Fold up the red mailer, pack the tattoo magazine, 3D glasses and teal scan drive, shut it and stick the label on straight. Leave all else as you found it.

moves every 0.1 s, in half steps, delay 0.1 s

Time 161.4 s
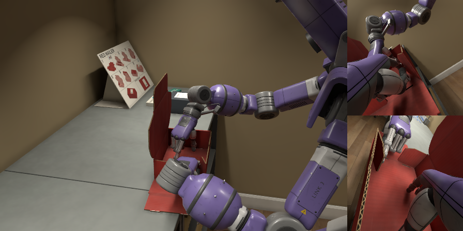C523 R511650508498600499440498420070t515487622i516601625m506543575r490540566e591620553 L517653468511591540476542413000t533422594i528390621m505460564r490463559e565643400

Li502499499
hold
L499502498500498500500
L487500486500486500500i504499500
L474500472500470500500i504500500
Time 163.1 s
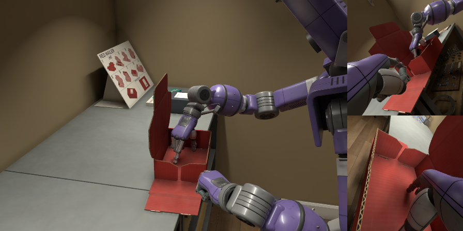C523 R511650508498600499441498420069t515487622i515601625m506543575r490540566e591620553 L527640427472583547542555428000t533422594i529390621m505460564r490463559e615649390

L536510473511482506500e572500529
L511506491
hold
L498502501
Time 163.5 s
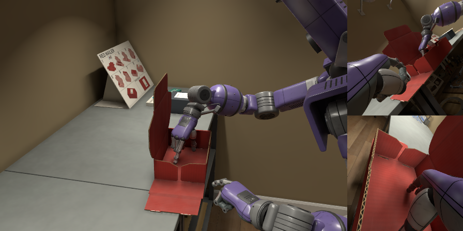C523 R511650508498600499441498420069t515488622i515600625m506543575r490540566e591620553 L533641422463579549547562437000t533422594i529390621m505460564r490463559e624649394

hold
hold
hold
hold
Rt501505501
hold
hold
hold
hold
hold
hold
hold
hold
hold
hold
hold
hold
hold
hold
hold
Ri500491502
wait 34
Lt500501502i499500501
Lt499514515i496501502m500500501
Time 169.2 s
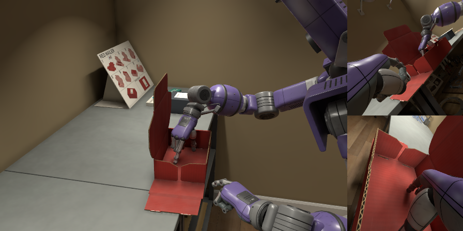C523 R511650508498600500441498419069t515488622i515600625m506543575r490540566e591620553 L534641422464579550547561436000t533422595i529390621m505460564r490463559e624649394

Lt494541529i491503502m501499505r500499502
Lt489567528i491504502m501498507r500499504
Lt487567514i492504501m501499506r500499505
Lt488550500i495502500m500498505r500499504
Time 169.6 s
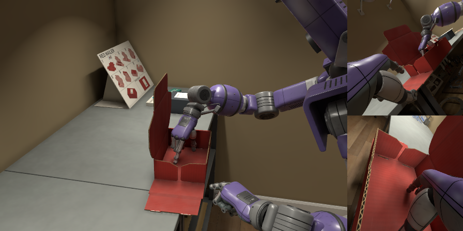C523 R511650508498600500441498419069t515488622i515600625m506543575r490540566e591620553 L534641422464579550547561436045t523485627i518393624m506458571r490462563e624649394

Lt492527495i497501500m500498504r500498504
Lt496512497
Lr500499501
hold
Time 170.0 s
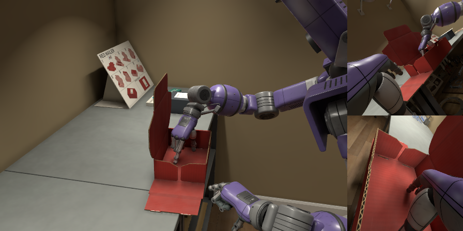C523 R511650508498600500441498419069t515488622i515600625m506543575r490540566e591620553 L534641422464579550547561436072t515512623i515394623m506456574r490460566e624649394

Lt500496501i500505501
L496516511504500505500t500498501i500502501e511498506
L494538525508500512500t500497501i500503501e528496514
L493552534511500515500e536496516
L492558535512498517500t500499500i500503501e532496516
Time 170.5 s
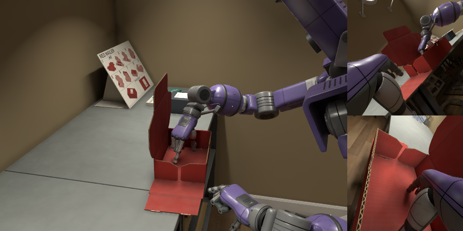C523 R511650508498600500441498419069t515488622i515600625m506543575r490540566e591620553 L533646425459575553543566439067t515509624i515398625m506456575r490460566e629649396

L491566533512498517500t500498501i500503501e526496513
L489580534511498515500t500494502i500508502m500500499r500500499e513496505
Rt502504501 L480582529507498510500t500497500i500501500m500501500r500500501e495500494
L467576519t500497500i500501500m500500499r500500499e471502480
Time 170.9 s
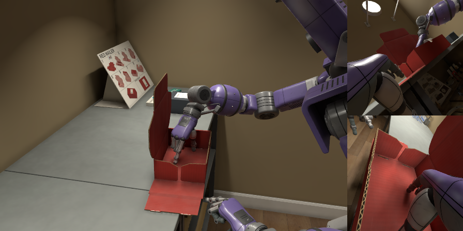C523 R511650508498600500441499419069t515488622i515600625m506543575r490540566e591620553 L530661433451565558536576446060t515505625i516404627m506456574r490460566e631648397

L459550512t500502499i500497499m499500500r500500501e461504478
Ri500491502 L458514508t500501499e463506486
L469482505500498500500t500498500i500501500r500500501e477502488
Rt502505501 L486460504500494500500t500492501i500507501m501500498r500500498e500494487
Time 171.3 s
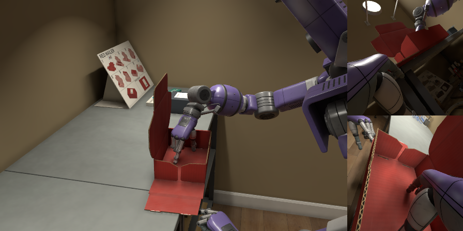C523 R511650508498600499441498419069t515488622i515600625m506543575r490540566e591620553 L522669435450564558535577446061t516505624i516402626m506456574r490460567e624649393

L496450502498498496500t500498500i500501500m501500500r500500499
L494444501497508493500t500495500i500503500m501500500r500500499
L490446502493520490500t500492501i500507501m500500497r500500497
L487446506490528487500t500489501i500509501
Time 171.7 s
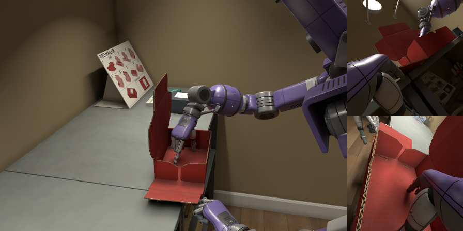C523 R511650508498600500441499419069t515488622i515600625m506543575r490540566e591620553 L521658436454567558536574443051t516499625i516408626m507456573r490460565e620645384

L484448509490530487500t500493500m500500497r500500497
Rt503504501 L482448513489532485500t500495500i500502500m500500497r500500497
L480450518485530487500i499500499m500500497
L481452526482526490500t500496500i499502499m500500497r500499497
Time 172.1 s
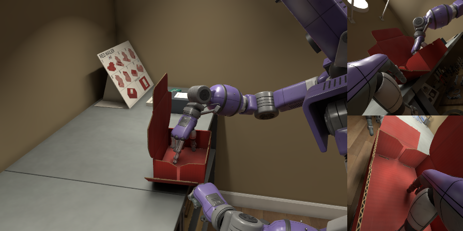C523 R511650508498600500441499420069t516488622i514600625m506543575r490540566e591620553 L519647438474575560529566430037t516489625i516417627m506456568r490460561e602637371

Ri502491502 L485454531481522493500t500498499m500500497r500499497
Rt503504500 L486454533481520493500t500494499i500504499m500500497
L484456538482520495500t500493499i500506499m500500497r500499498
Ri502491502 L485462540485518496500t499500500i499500499m500500506r500501506
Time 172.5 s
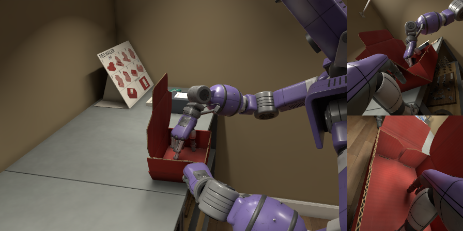C523 R511650508498600500441499420069t516488622i514600625m506543575r490540566e591620553 L516638444488584552519554418030t516484625i515422626m506456565r490459557e584626366

Rt504505502 L486464546488518497500t499504500i499496499
Ri502491502 L488466550490520498500t499501500i499498499m500500506r500501506
Rt502506502 L485468553492524502500t500501500i500497500m500500505r500500504
L486472555494528501500t500499500i500499500
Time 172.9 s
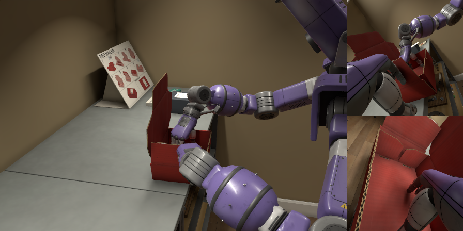C523 R510650508498600500441498420069t516487622i515600625m506543575r490540566e591620553 L514630454497589545507546411030t515484625i515422625m506457571r490460564e567617368

Rt502505501 L487480554497526499500t500496499i500502500m500500502
Rt502504500 L492492554500522500500t501492499i501507500m500500498r500500498
Ri502491502 L497508552501516502500t501489498i501509499m500500497r500500497
Rt503503500i503491502 L499526547501510502500t500502500i500495501m500500501r500500501
